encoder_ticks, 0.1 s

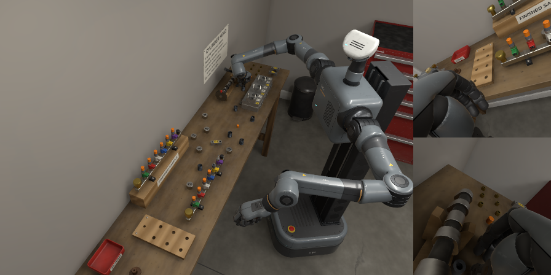R joints 14 89 -31 87 -125 100 -43, 387 -601 22, 1 -15 -99, -66 -75 11, 12, tips 17 33 123, 25 61 125, 6 61 124, -13 40 66. L joints 4 93 -5 108 81 -52 19, 560 464 162, 0 0 -100, -100 7 0, 41, tips 17 -18 124, 26 -75 124, 6 -76 125, -13 -40 67. Torso joints 664. Base. Camera 770 1046 1194, -6 -71 -71, -100 9 0
2209,3057,1699,3033,629,3182,1555,12,17,33,123,25,61,125,6,61,124,-13,40,66,2089,3102,1986,3276,2966,1457,2266,41,17,-18,124,26,-75,124,6,-76,125,-13,-40,67,664,0,0,2048

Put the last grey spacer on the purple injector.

2182,3081,1703,3039,647,3158,1555,12,17,33,123,25,61,124,6,61,124,-13,40,66,2090,3102,1985,3276,2965,1457,2266,41,17,-18,124,26,-75,124,6,-76,124,-13,-40,66,664,0,0,2048
